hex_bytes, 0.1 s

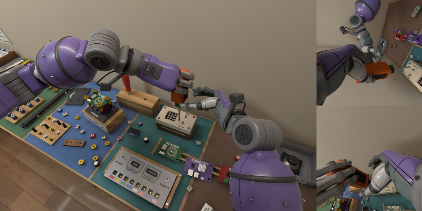R 69 392 383, -83 31 47, 54 22 81, 77, tips 15 1 125, 24 93 125, 6 93 125, -10 40 66. L 28 342 391, 45 70 55, -80 3 61, 36, tips 12 -25 127, 23 -76 129, 2 -76 131, -17 -75 126. Base. Camera 630, -5 74 68, 100 7 0

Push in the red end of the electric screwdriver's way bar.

7F98058697E280580E32F800800800800800800800800800800800800800800800800800800C93800800800800800800800800800800800800800800800
